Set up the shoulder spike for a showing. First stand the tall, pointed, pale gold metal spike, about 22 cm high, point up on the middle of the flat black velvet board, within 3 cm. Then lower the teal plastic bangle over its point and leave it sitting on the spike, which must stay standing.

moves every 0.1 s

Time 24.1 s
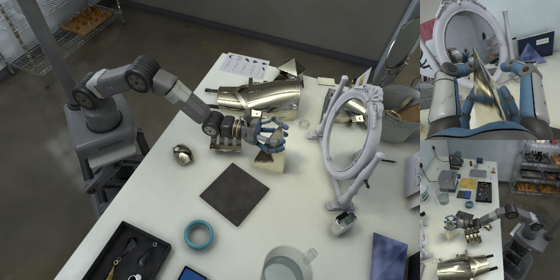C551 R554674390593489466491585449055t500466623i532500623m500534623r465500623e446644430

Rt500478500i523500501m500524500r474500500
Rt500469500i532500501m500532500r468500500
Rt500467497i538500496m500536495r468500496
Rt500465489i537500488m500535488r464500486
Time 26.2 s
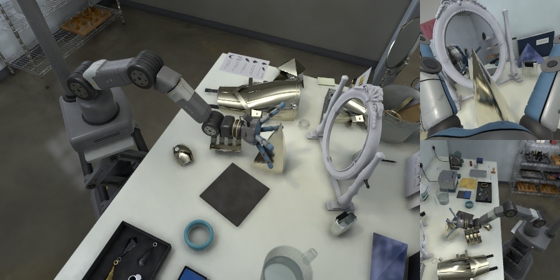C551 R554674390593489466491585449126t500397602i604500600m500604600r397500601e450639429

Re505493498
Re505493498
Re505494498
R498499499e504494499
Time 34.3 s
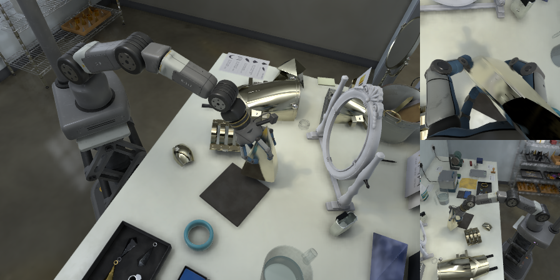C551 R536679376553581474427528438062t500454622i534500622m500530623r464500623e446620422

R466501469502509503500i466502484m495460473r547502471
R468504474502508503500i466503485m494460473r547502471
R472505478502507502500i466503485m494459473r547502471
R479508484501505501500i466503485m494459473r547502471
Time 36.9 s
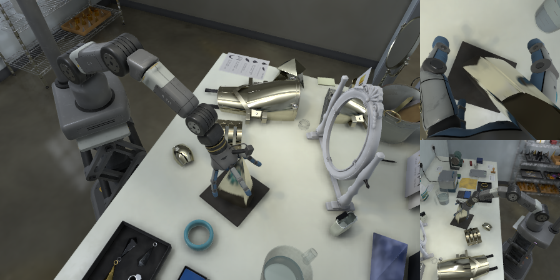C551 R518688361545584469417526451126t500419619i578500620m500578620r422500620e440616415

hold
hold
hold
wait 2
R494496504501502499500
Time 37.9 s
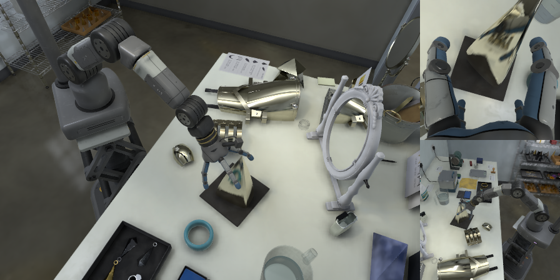C551 R510684366546583468415530457126t500421619i579500620m500579619r421500619e434606420

R462480525503508495500
R459480524503509495500
R460482518503510495500t500495496i506500496m500506496r494500496
R469490496502511495500t500490493i510500493m500510493r490500493
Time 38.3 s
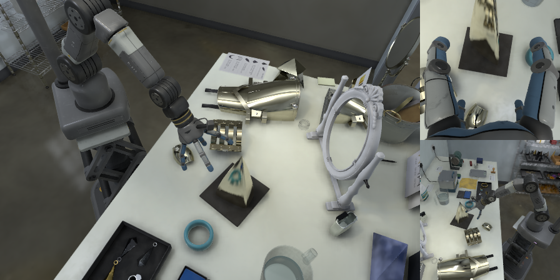C551 R494676376549580465413540469126t500420619i580500619m500580619r420500619e421591428

R481499473501512494500
R492507457499511495500m500506496
R499510451498509496500
R502512451497508497500i501500499
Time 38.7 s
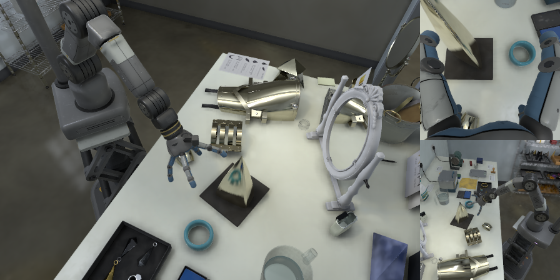C551 R489678360549576457413546483126t500411612i589500613m500589613r411500613e421594422

R502511451497508497500
R501511452497507497500
R501510454496506497500
R501509459496505497500
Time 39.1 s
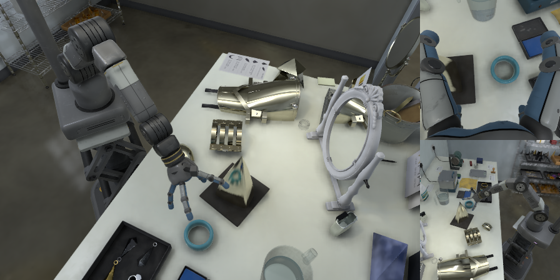C551 R490683340547572449414549490126t500410612i589500613m500589612r411500613e426604411

R501507466497505497500
R500505475498504498500
R499504481
R499502488499501499500
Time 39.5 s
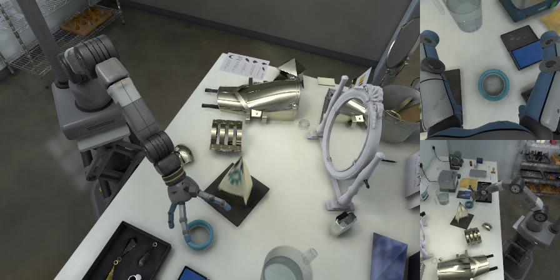C551 R490686328546569444414551493126t500410612i589500613m500589612r411500613e427612405

R500500494499501499500
R500499498
hold
hold
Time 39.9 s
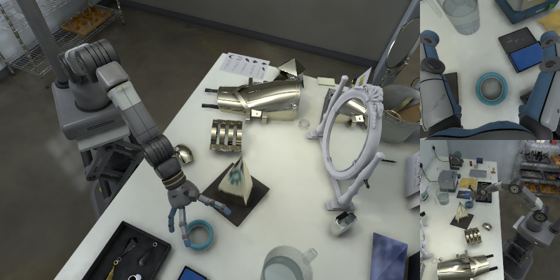C551 R491686326546568443415552493126t500410612i589500613m500589612r411500613e428613404

hold
hold
R501505497
R503512494
R504518493
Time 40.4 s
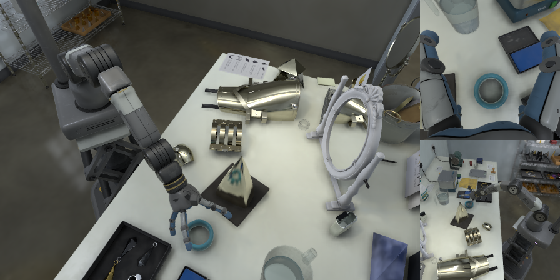C551 R492690324546569444415552493126t500410612i589500613m500589612r411500613e429616403

R505519492
R505519492
R504518493
R503513495
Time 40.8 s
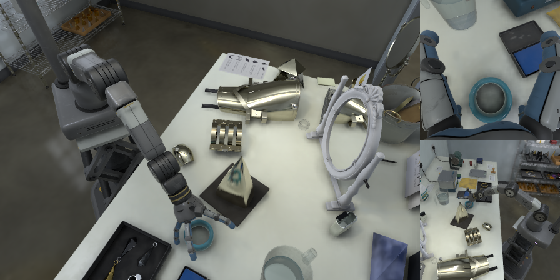C551 R494698321546569444415552493126t500410612i589500613m500589612r411500613e431624400

R502508496
hold
hold
hold
Rt500513509i488500508m500488508r512500508
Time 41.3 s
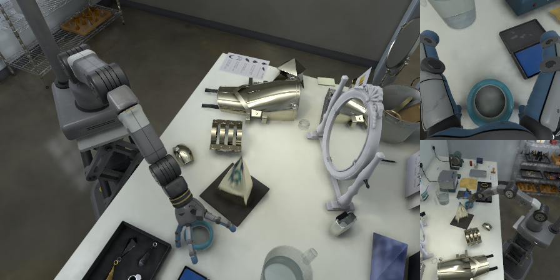C551 R494700320546568443415552493126t500410612i589500613m500589612r411500613e432627399

hold
Rt500513508i487500508m500488508r512500508
Rt500511504i488500505m500489505r512500505
Rt500509502i488500503m500489503r512500503
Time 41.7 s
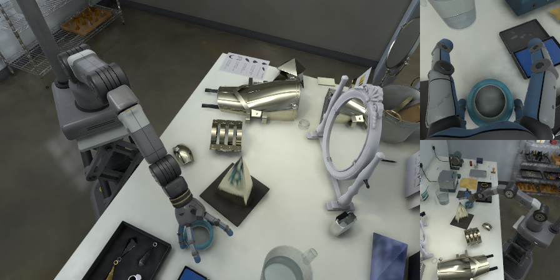C551 R494700320546568443415552493126t500424621i577500621m500578620r422500620e432627399

Ri490500502m500489502r510500502
Rt500503500i493500501m500497501r502500501
Rt500502500i496500500
Rt500504500
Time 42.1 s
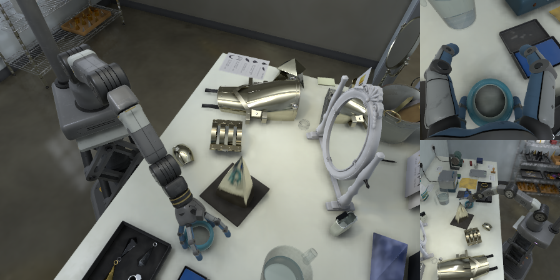C551 R494700320546568443415552493125t500433623i565500623m500571622r429500622e432627399

Ri499500500
Rt500500501i497500501m500494502r505500502
Rt500505502i487500502m500484504r515500504
Rt500513503i476500502m500473505r527500505
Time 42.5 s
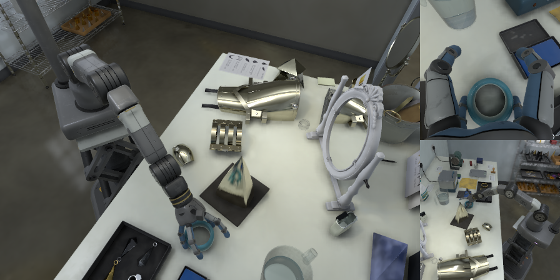C551 R494700320546568443415552493118t500437624i557500624m500569623r431500623e432627399

Rt500519502i470500499m500465503r535500503
Rt500515501i477500499
Rt500489497i521500498m500496499r504500499
R499494500t500484497m500495499r504500499
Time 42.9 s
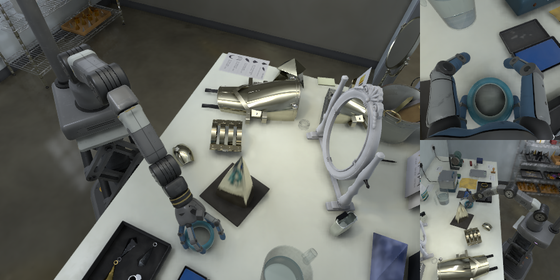C551 R494700320546568443415552493110t500445625i546500625m500569622r432500623e432627399

R499487500i526500498m500494500r505500499
R499482501m500492501r507500501
R499480501m500491502r508500501
R500481501m500490502r510500502
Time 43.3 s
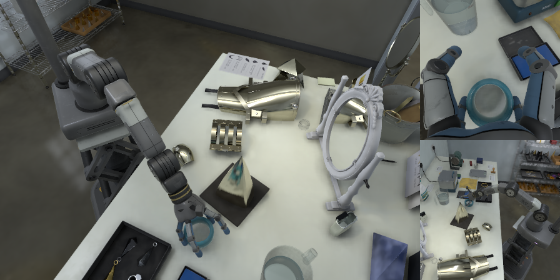C551 R494693320546568443415552493119t500436623i563500623m500568621r431500621e431623400

R499485500m500490502
R499490500m500489503r511500503
Rm500488503r512500503
Rm500487503r513500503
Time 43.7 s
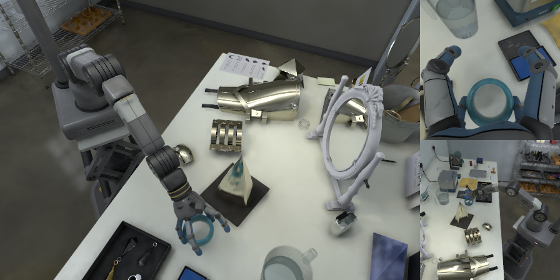C551 R494690320546568443415552493118t500436623i564500623m500568622r432500621e430621401

Rm500486503r514500503
Rm500485503r515500503
Rr516500504
Rm500484503
R499498502m500483504r517500504
Rm500482504r518500504
Rm500481504r519500504
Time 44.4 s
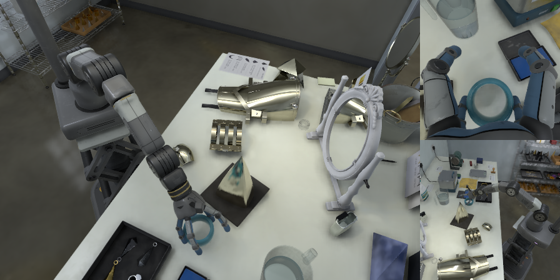C551 R494690320546568443415552493118t500436623i564500623m500568622r432500622e430621401

hold
Rm500480503r520500503
R500498501m500479503r521500503
R502492503m500478503r522500503
R504484506r522500503
R507474511501498500500m500477503r523500503
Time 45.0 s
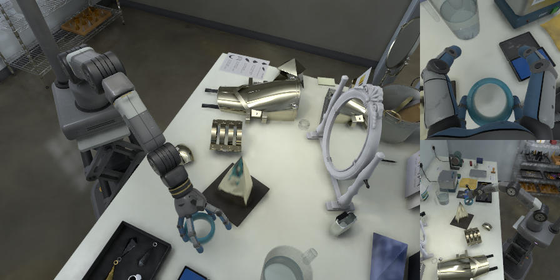C551 R495687321546568443415552493118t500436623i564500623m500568622r433500622e430619402

R511465515501497499500m500476503
R513458518501497499500m500475503r524500503
R514455518501497499500r525500503
R515453519501497499500m500474502
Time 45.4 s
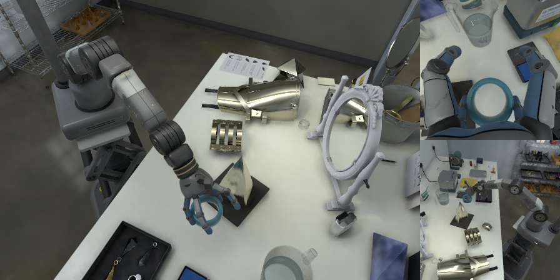C551 R501671328549569446416553490118t500436623i564500623m500567622r433500622e429611407

R515453519501497499500m500473502r526500502
R516452519501497499500r527500502
R516454519501496499500m500472503r528500502
R518458523501495500500
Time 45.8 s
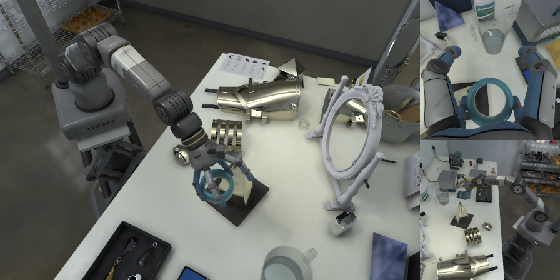C551 R508651336553569450417554487117t500436623i564500623m500567622r433500622e430606413

R520463526501495500500m500471503r529500502
R523474528501494499500
R524484529500494499500m500469502r530500502
R521493526500494500500
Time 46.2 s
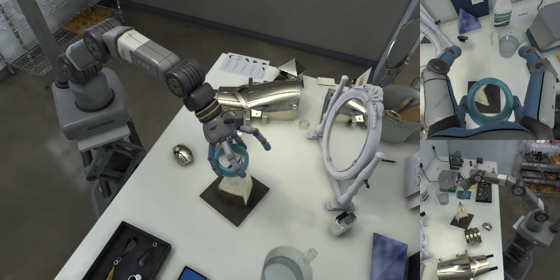C551 R518640348557569455418555481118t500436623i564500623m500567622r433500622e433606417

R516498522500495500500m500468502r531500502
R511499516500496499500m500467502
R507499510r532500502
R503499505501499500500m500466502r533500502
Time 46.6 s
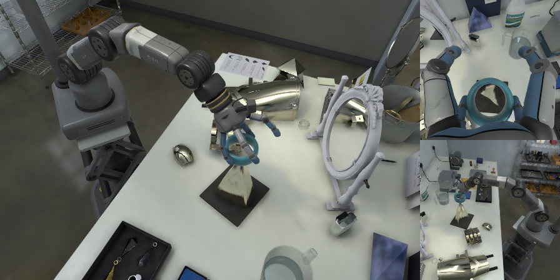C551 R524640355559568458420555476118t500436623i564500623m500567622r433500622e435607419

hold
Rm500465502r534500501
Rm500464502
Rr535500501
Rm500463501
Rm500462501r536500501
hold
Rm500461501r537500501
hold
Rm500460501r538500501
Rm500459501
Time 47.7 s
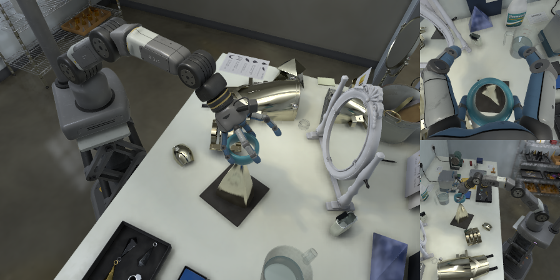C551 R525640356559569459420555476117t500436623i564500623m500567622r434500622e435607419

R498503500500499501500r539500500
R499510501500498502500m500458500
R500519502500498503500r540500500
R500526504500498504500m500457500r541500500
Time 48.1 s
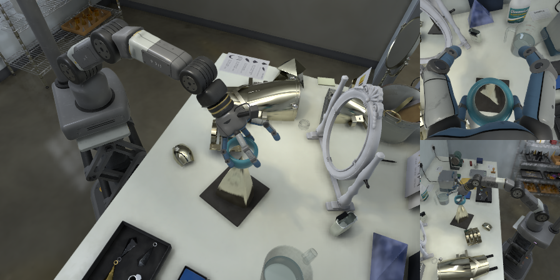C551 R525646356558571460419552474117t500436623i564500623m500567622r433500622e436608419

R500529504500498504500
R500529502500498502500m500456499r542500500
R499527501
R498523501
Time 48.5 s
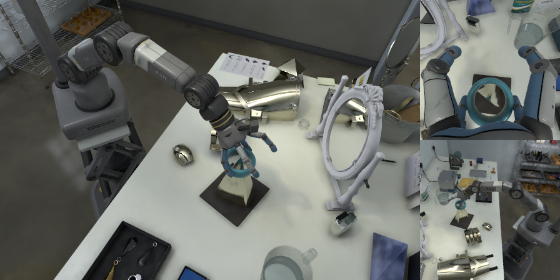C551 R525659357557573461418550473117t500436623i564500623m500566622r434500622e437610418

R498517501r543500499
R498511501
R498508500r544500499
R499507500
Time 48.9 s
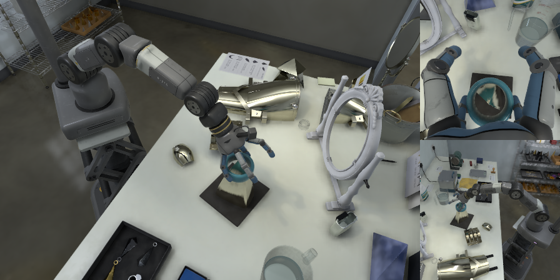C551 R525665357557573461418550473117t500436623i564500623m500567622r434500622e438610418

R499504500
hold
hold
hold
R499500500t500488498i513500498m500468506r532500506
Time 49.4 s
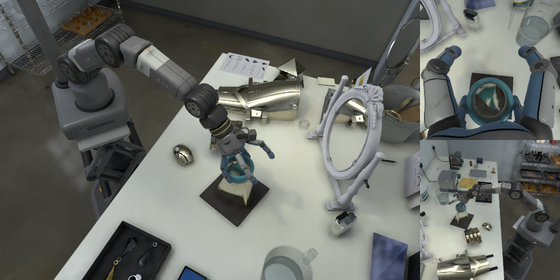C551 R525666357557573461418550473117t500436623i564500623m500567622r434500622e438611418

Rt500481494i521500493m500481506r518500506
Rm500485505r515500505
R499497500t500489494m500488503r512500503
R499496500t500495497m500492502r509500503
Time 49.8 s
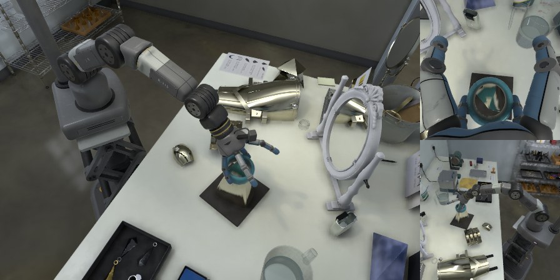C551 R525666357557573461418550473126t500417617i583500617m500568624r431500624e438611418

R499494500m500495502r506500502
R498488501m500498501r503500501
R495481503m500501500r501500500
R487476508m500503498r497500498
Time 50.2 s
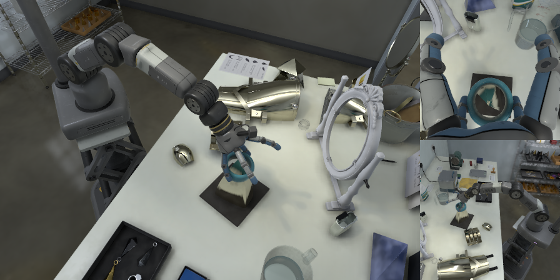C551 R525662357557573461418550473126t500415615i584500616m500571623r430500623e437609418

R479474513m500505497r495500497
R471474519500499501500m500507496r493500496
R467477522m500510495r489500495
R468480521m500509495r490500495
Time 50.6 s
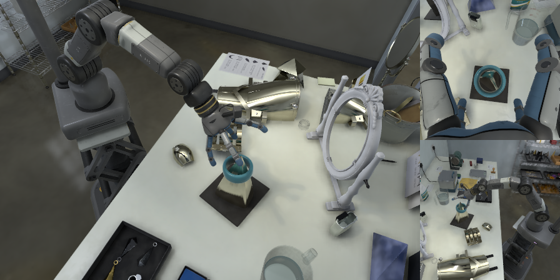C551 R514651365557573461418549472126t500415615i584500616m500578619r423500619e427596425

R471484519m500507496
R477487515499500501500m500504498r496500498
R482489511
R488492508
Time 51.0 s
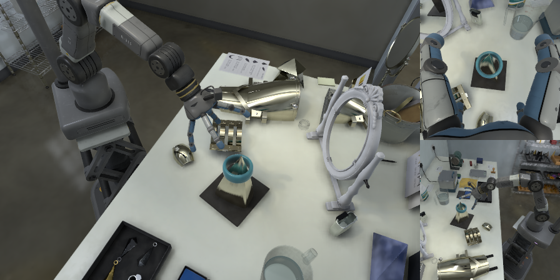C551 R504646372556573461418549471126t500415615i584500616m500585616r415500616e417588432

R492494505
R496497502
hold
hold
hold
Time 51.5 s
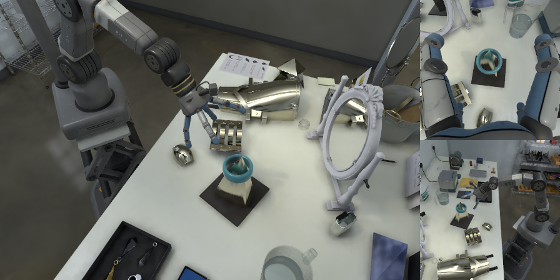C551 R502644373556573461417548471126t500415616i584500616m500585616r415500616e415587433

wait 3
R500500500
hold
R500499500
hold
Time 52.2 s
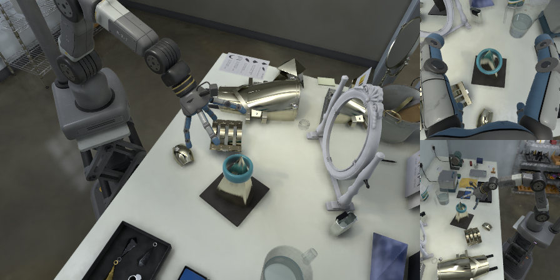C551 R502645373556573461417548471126t500415616i584500616m500585616r415500616e415587433

hold
hold
hold
hold
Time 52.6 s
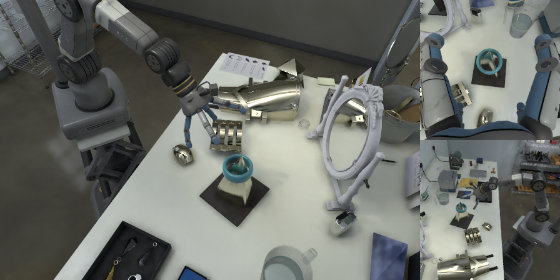C551 R502645373556573461417548471126t500415616i584500616m500585616r415500616e415587433

hold
hold
hold
hold
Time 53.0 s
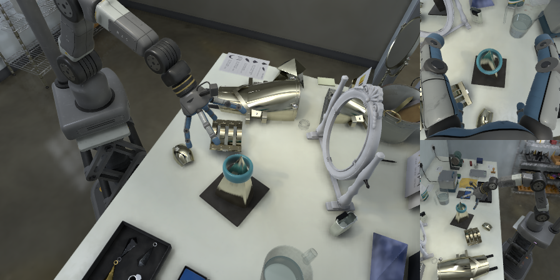C551 R502645373556573461417548471126t500415616i584500616m500585616r415500616e415587433

done
